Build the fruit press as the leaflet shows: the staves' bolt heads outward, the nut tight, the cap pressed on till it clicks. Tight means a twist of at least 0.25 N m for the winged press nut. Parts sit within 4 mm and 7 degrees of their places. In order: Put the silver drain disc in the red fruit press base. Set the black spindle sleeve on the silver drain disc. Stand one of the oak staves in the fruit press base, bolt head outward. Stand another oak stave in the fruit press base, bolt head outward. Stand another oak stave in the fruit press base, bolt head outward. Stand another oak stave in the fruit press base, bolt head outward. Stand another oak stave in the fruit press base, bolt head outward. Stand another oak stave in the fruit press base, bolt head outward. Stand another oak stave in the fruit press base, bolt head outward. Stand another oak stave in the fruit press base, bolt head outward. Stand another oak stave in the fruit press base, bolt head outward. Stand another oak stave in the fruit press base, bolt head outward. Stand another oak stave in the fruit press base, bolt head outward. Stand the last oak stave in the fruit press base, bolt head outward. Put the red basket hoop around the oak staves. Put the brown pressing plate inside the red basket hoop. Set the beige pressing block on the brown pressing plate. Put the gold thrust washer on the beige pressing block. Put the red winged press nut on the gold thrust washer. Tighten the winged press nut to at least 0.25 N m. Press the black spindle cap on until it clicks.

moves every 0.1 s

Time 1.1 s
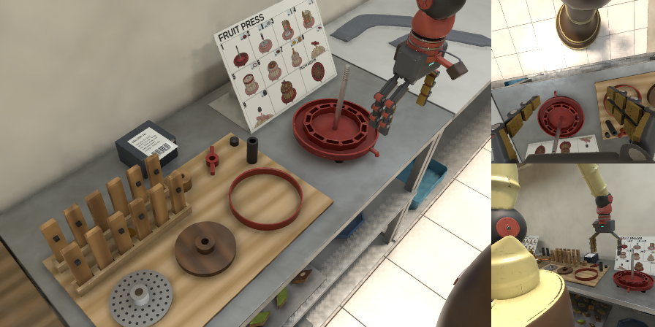C546 R584655433500600500421500438132e617510369

R501499499
B502502500
B508508500
B516517500
R497499500 B524525501
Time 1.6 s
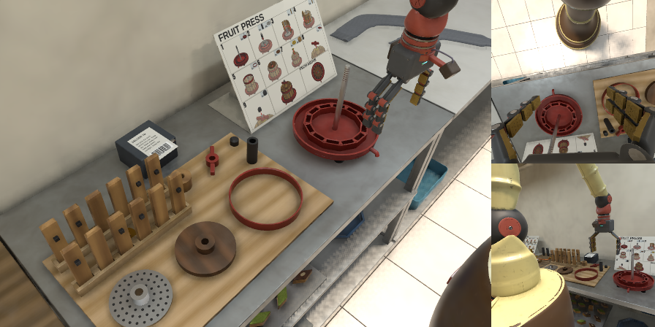C546 R578655434499600500421500439132e612510370

B531531501
B535535501
B537537500
B537537500
B535535501
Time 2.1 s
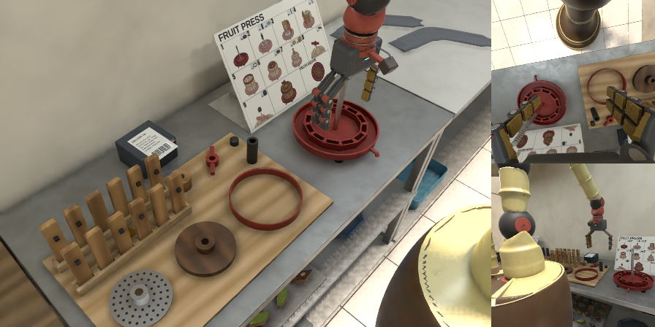C546 R551655437500600500421500438132e587510373

B531531501
B526526501
B518519500
B510510500
hold
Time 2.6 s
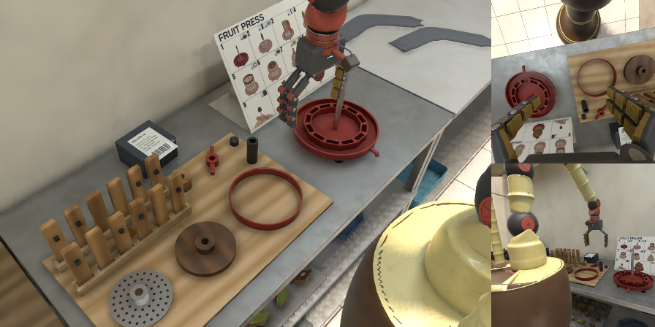C546 R536655438500600500421501438132e571510374

hold
hold
hold
hold
hold
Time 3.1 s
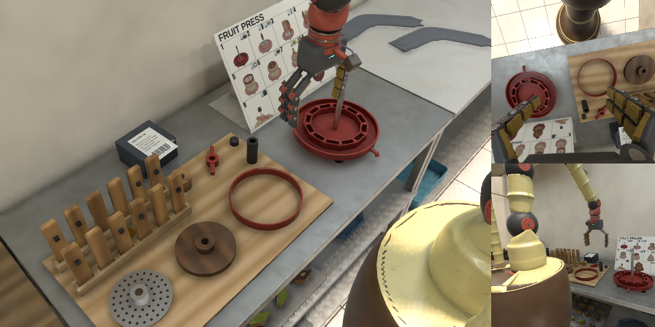C546 R537655439500600500421500438132e570510375

hold
hold
R497495495500500500460
R491493490500500501460
R479496480501501501460
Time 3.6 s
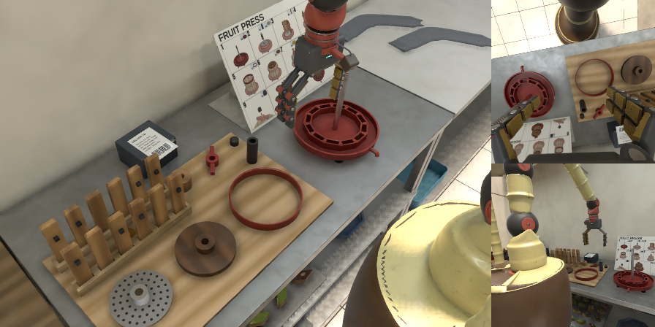C546 R534654436499600501421500438132e570510373

R468502470502503502500
R457508460505506503500
R451511456507507506500
R449513453508508507500
R450515453508509507460
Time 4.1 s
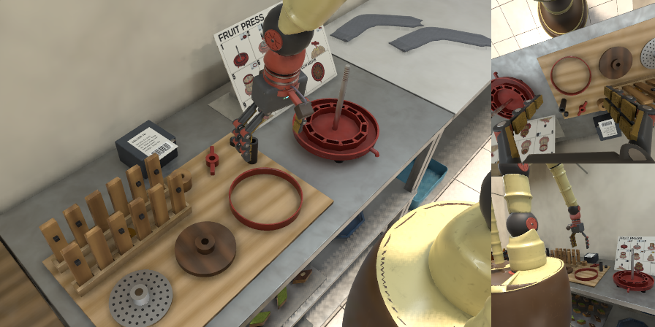C546 R510659415494599513414502449121e563509363

R450516454508509506460
R450518455508508506460
R451518455508508506460
R453518455508508506461
R453518455508508506500
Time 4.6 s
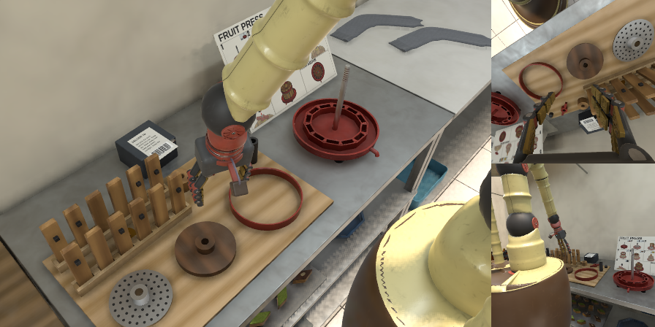C546 R484669391490595530407502464075e550518351

R452520455509509505500
R451521456509509505500
R451523456509508504500
R452525457509508504500
R454527458508507503500
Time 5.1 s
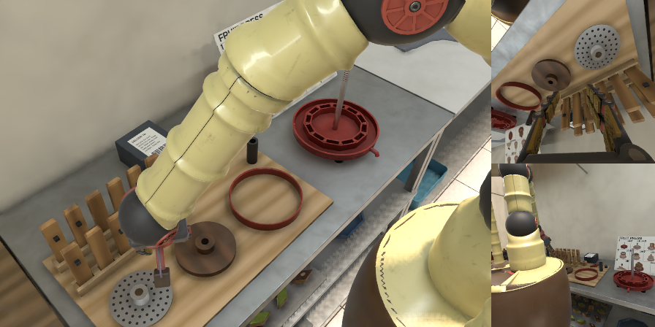C546 R458682368491588547402501480059e531537336

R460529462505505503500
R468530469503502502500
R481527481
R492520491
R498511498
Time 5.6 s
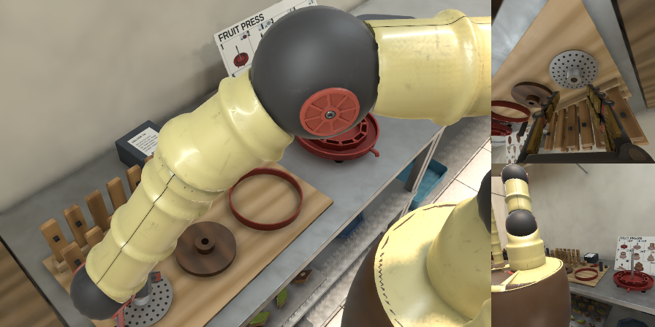C546 R445696356492585551401501483059e516553327

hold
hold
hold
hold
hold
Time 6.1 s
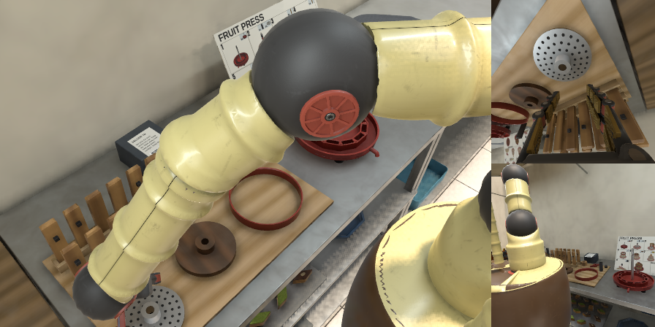C546 R445696356491586551401500483059e515554327

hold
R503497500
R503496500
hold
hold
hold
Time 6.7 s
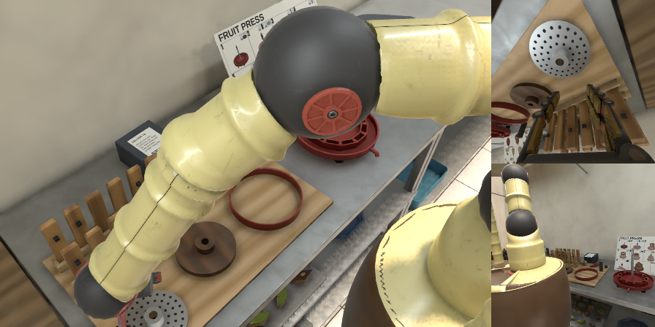C546 R445696356491586551401500483059e516554327

R505498494
R511499486
R519501475
R523505468
R519514475
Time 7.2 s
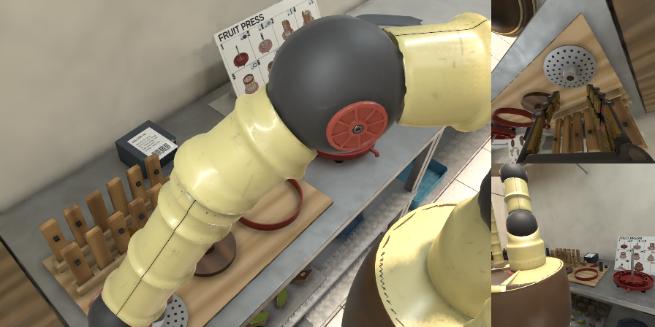C546 R453698346491585551402500483059e519553322

R509522487
R504523497
R502517500499501500466
R501507500
hold
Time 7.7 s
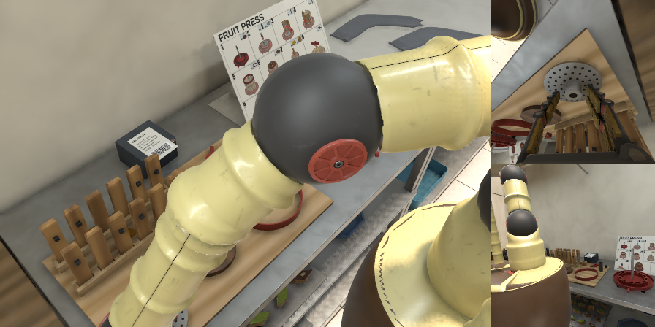C546 R454707344492586551401500484056e516560320

hold
hold
hold
hold
hold
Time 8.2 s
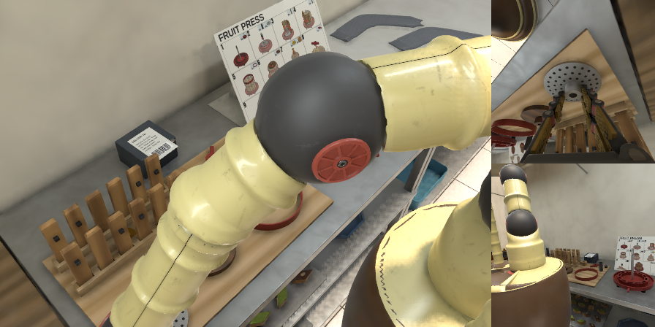C546 R454707344492586551401500484035e516560320

hold
hold
hold
hold
R501492500
R502483502
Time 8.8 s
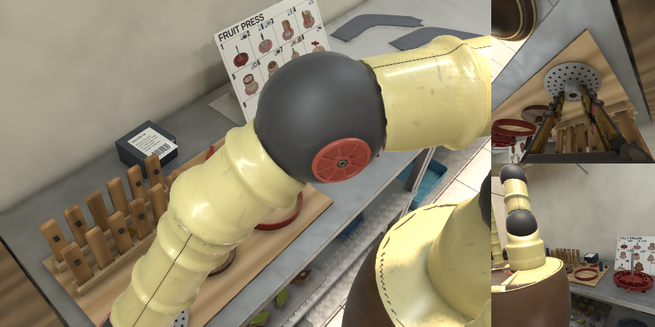C546 R454706344492586551401500484035e516559320

R507469508
R514459516500502500500
R524454528501505500500
R532456539501509500500
R537461546501512499500
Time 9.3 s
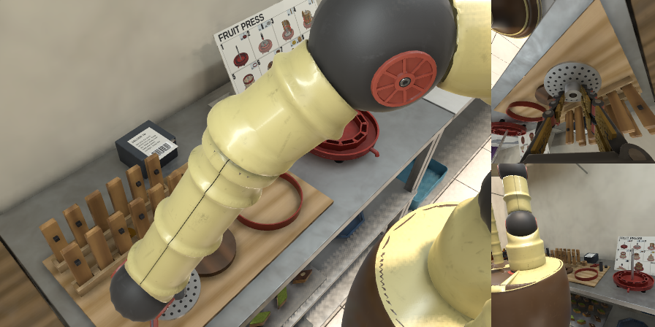C546 R463687355494586551401499490034e528543327

R538465549501514499500
R539469550501515499500
R540470551501515499500
R542472552501515499500
R542473552501515500500
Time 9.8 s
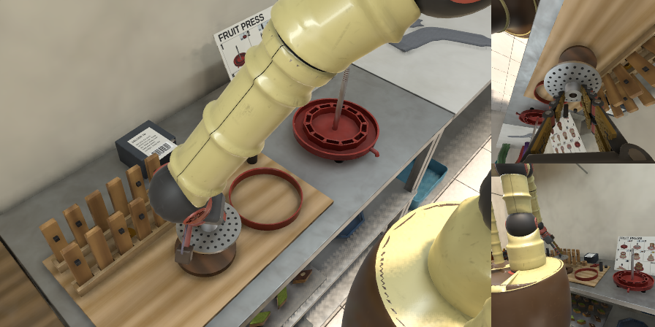C546 R483672382507586550401500515035e543530340

R543475552501516500500
R542476552501515499500
R542477553501515499500
R542477553501515499500
R543478553501515499500
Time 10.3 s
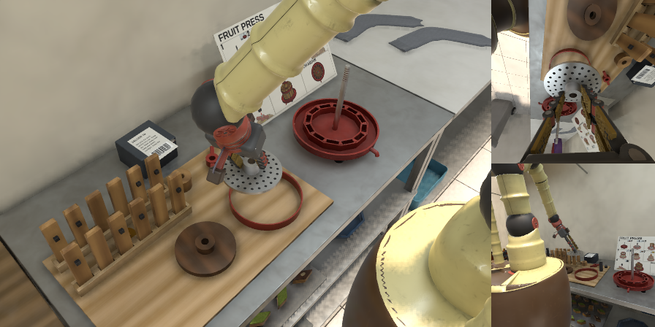C546 R504661410520586546409500541034e555524350

R543479553501515499500
R543479553502515499500
R543479553502515499500
R543480554501515499500
R543481554501515499500
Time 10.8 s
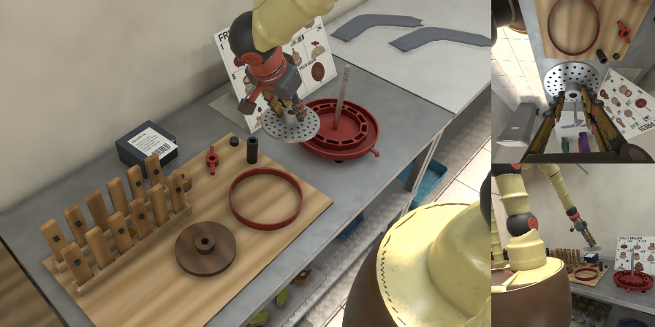C546 R526651438533586539423500564034e562521360

R543481554501515500500
R543482554501514500500
R543483555501514499500
R544485554501513499500
R543487555502510499500
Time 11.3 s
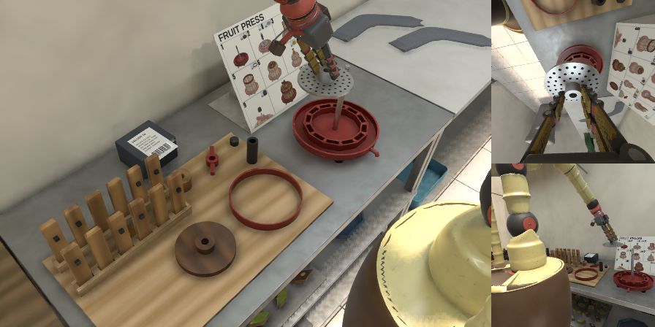C546 R548643466541586529442501582034e566522375

R542490553502507499500
R537496545501504499500
R529503535
R517509521
R507512509
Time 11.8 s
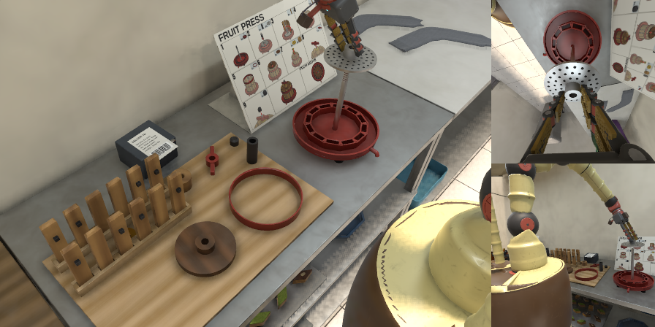C546 R564643487544586526448501586034e569527388

R501508501
R499502498501500500500
hold
hold
hold
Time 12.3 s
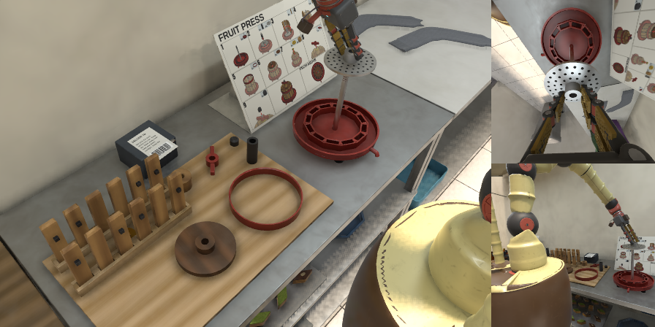C546 R565646488544586527448500586034e568528389

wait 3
R499498498
hold
R500498498
hold
hold
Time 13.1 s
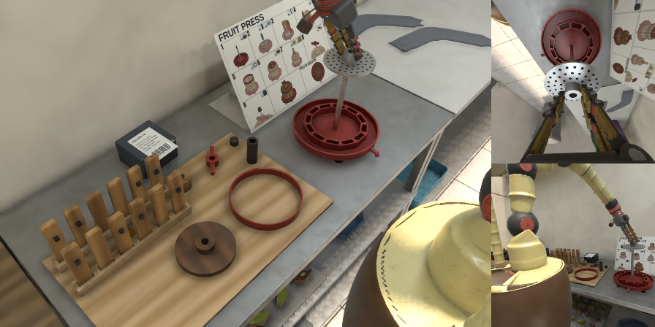C546 R565646488544586527448500586034e568528389

R500498498
R500500497
R500502496
R500502497
R500502498
R500502498
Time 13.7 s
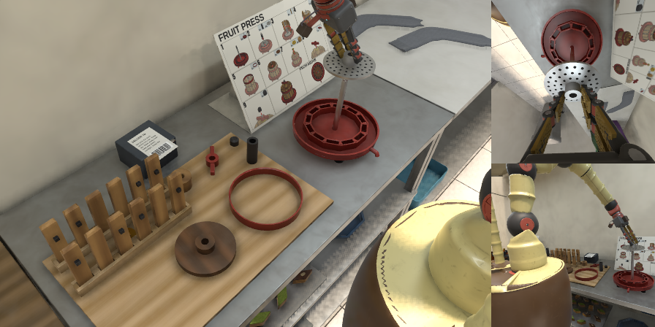C546 R565648487544586527448500586034e568529390

R500503498
R500503499
R500503499
R501503499
R501503499
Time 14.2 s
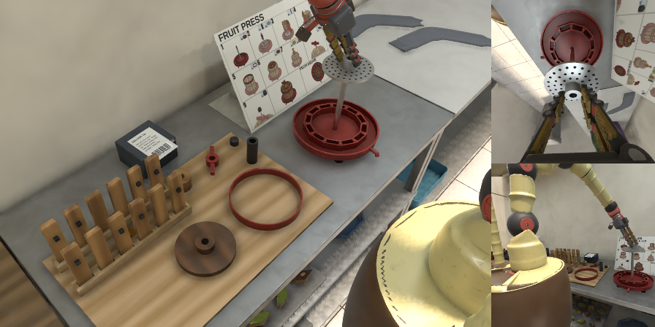C546 R564651487544586527448500586034e568530390

R501503499
R501502499
R501500499
Re500506500
hold
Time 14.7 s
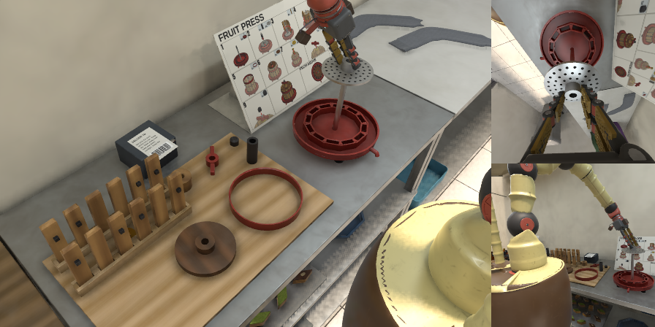C546 R564653487544586527448500586034e567531391

hold
hold
R501504499
R501513499
R501527499
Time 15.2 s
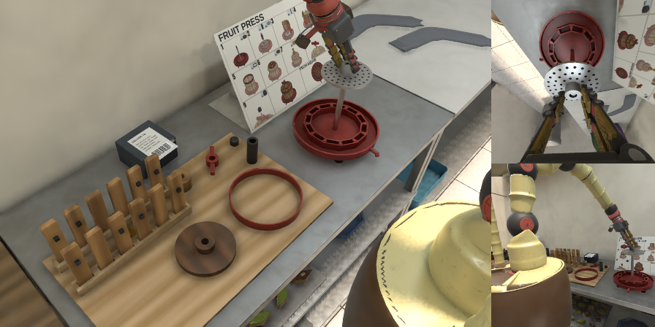C546 R564657487544586527448500586034e567533392

R501538499
R501546499
R502548498
R502549498
R502548498
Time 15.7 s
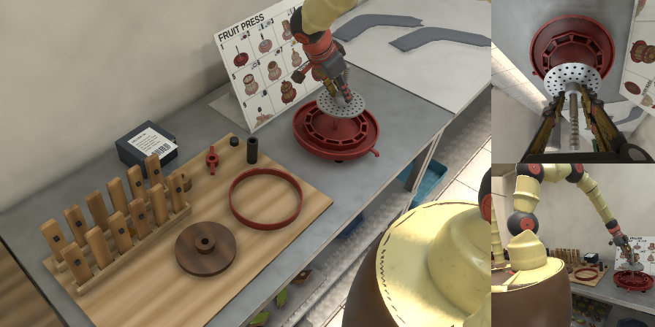C546 R564682487544586527448500586034e563546401

R502548498
R502546498
R502536498
R502525498
R502515498
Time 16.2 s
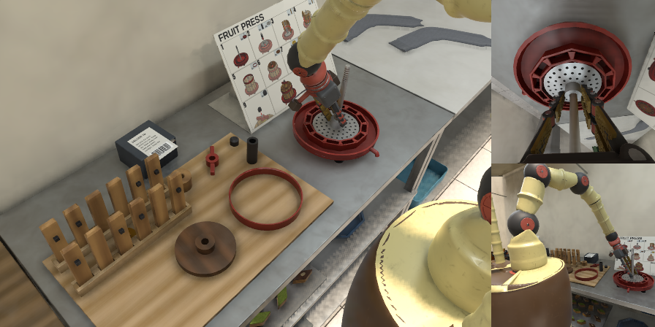C546 R564700487544586527448500585034e560560408

R502509498
hold
hold
hold
R500498499500500500500
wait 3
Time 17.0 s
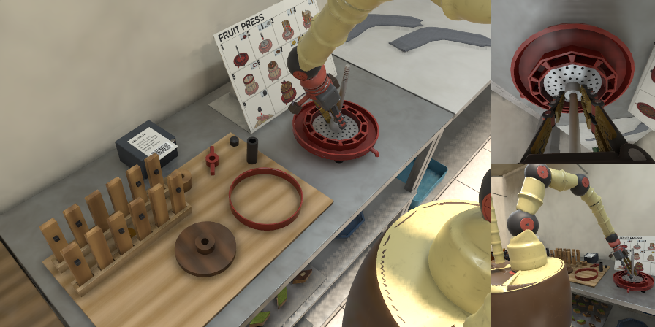C546 R564703487544586527448500585035e560562408

R501499499500500500515
hold
hold
hold
hold
R500498499
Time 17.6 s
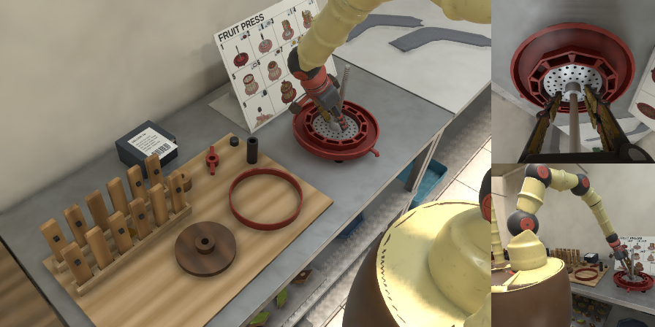C546 R564703487544586527448500585050e560562409

hold
hold
R499496498
R498493497
R495486494
R489475490
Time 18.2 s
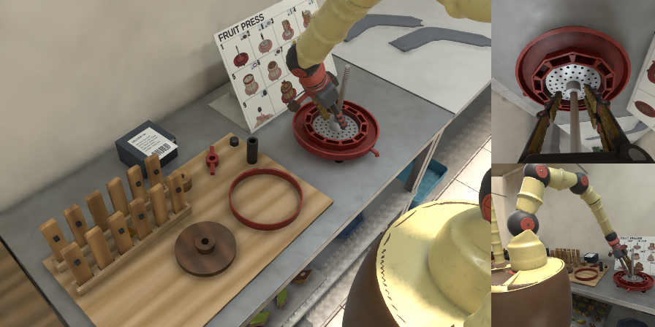C546 R563699486544586527448500585050e560560407

R481464487499496501503
R472457485496485505500
R465458482493475508500
R461464481491467509500
R459473480488464509500
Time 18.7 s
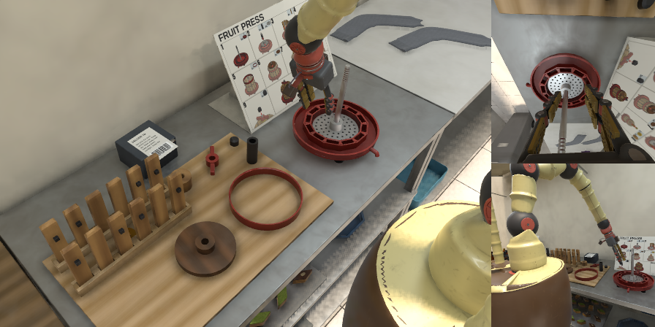C546 R548681478526591532423500564053e561540394

R458481481487464507500
R457487483487465506500
R456492481486465504500
R455494480486464503500
R453499478485463501500
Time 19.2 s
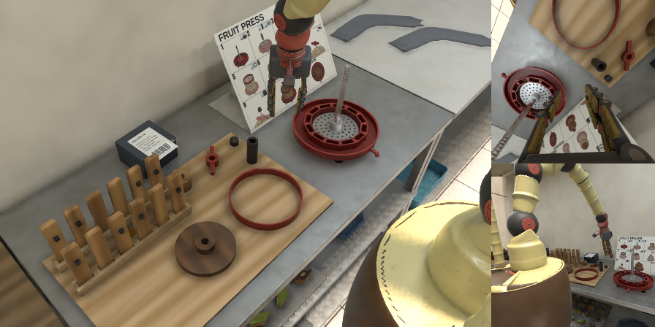C546 R523675467501599515400501498053e559531393

R452503478485463500500
R456511480488470499500
R464520483492482500500
R477523488496492500500
R490519494
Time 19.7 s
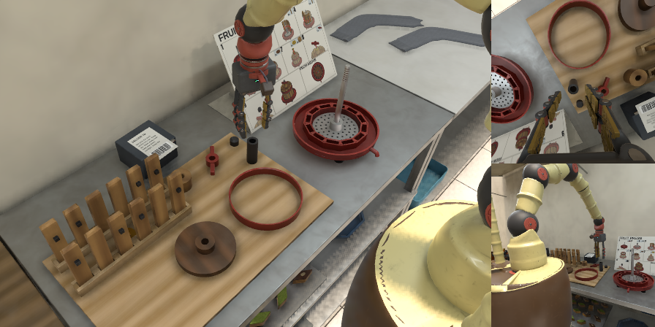C546 R504684459501600500408501461053e547539398

R499511498
R502504499
hold
hold
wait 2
R501499500
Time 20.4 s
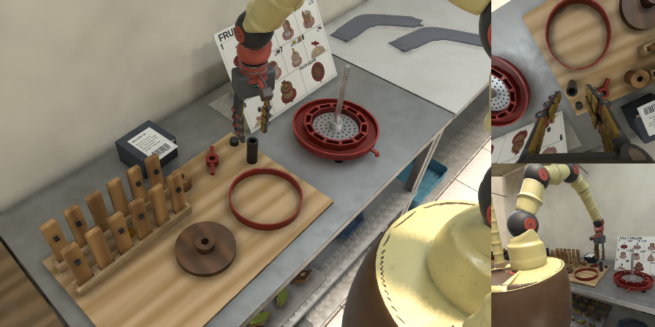C546 R504686458500600500408500462053e546541399

R502499500
hold
R502498500
R502498500
hold
hold
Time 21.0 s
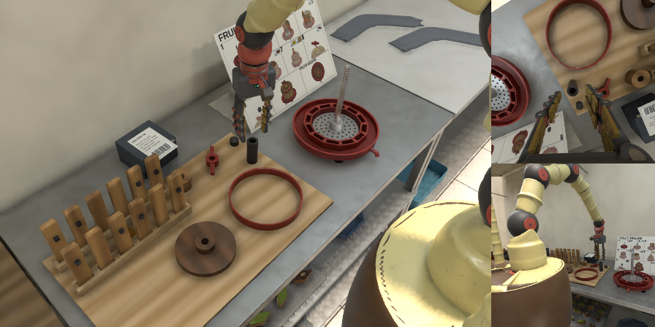C546 R504686459500600500408500462053e546541399

R502502500
R502506501
R502514502
R502520501
R502520500
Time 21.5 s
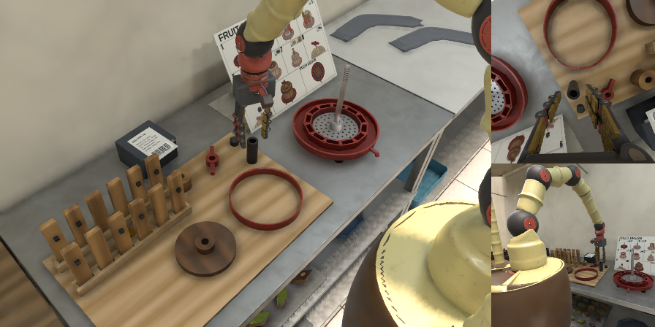C546 R505694459500600500408500462053e545545402

R501515499500500501467
R501507499
hold
hold
Re494502507
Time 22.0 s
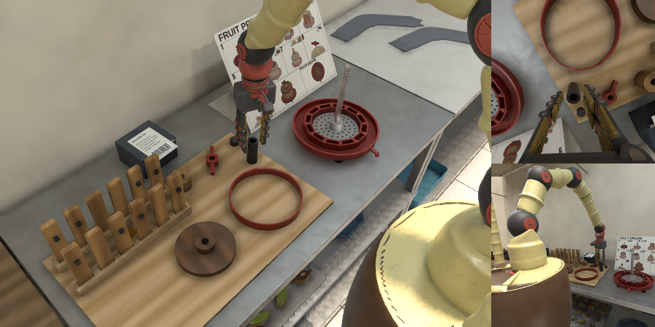C546 R505697459499600500408499462040e544548403

R501499500
hold
hold
hold
hold
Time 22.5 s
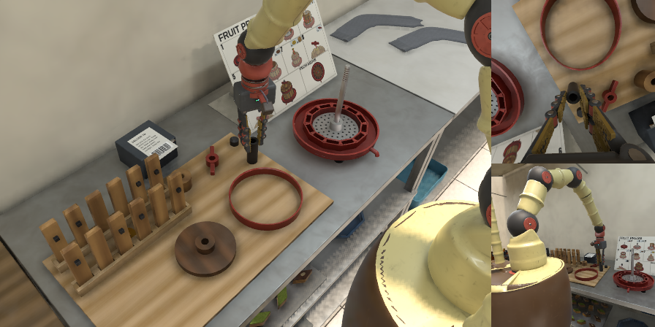C546 R505697459500600500408499461028e544547404

hold
R501495500
R501489500
R502476501
R504462501
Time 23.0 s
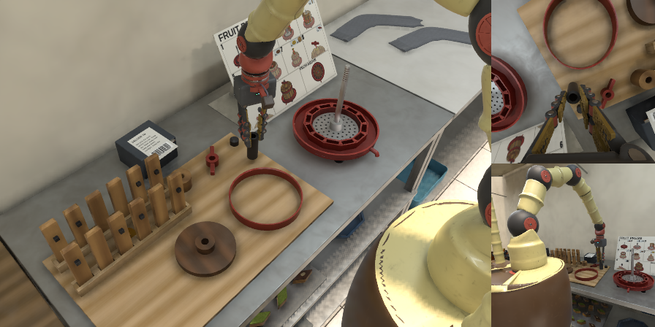C546 R505693459499600500408499461028e545544402

R510450504
R518442506
R526440511
R532442515
R538447518
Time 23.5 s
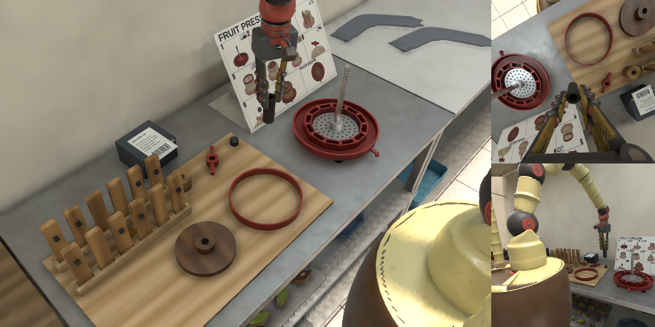C546 R515664464499600500408499462028e557528394

R543450521
R547455522
R550458522
R552461523
R552462524
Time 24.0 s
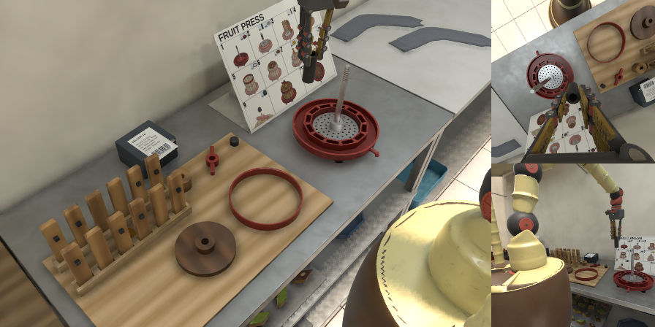C546 R539641475499600500408499461028e571519390

R552467524
R551472523
R544484520
R534496515
R521508508
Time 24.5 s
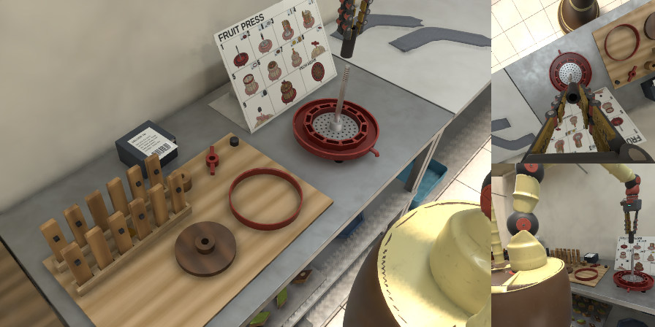C546 R564631487499600499408499462028e581518393

R509514503
R502511499
R500504498
R500499498
hold
